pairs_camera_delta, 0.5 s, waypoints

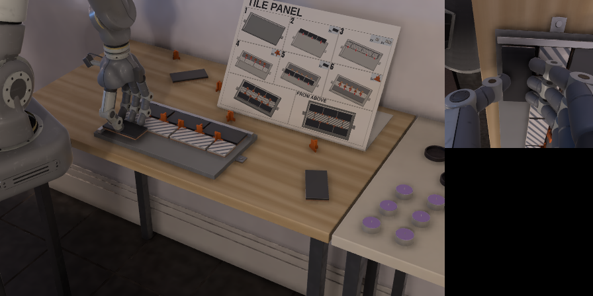R -240 -73 1642, 2 83 56, 53 -48 70, 25, tips 0 -25 176, 30 23 178, 0 23 178, -30 23 178. Base. Camera 906, -2 -83 -56

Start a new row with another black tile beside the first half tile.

position x=+1 y=+9 z=+6 grip=-15 thumb thumb_x=+0 thumb_y=+10 thumb_z=-3 index index_x=+0 index_y=-5 index_z=-2 middle middle_x=+0 middle_y=-5 middle_z=-2 ring ring_x=+0 ring_y=-5 ring_z=-1 | base forward=+0 left=+0 turn_left=+0.0
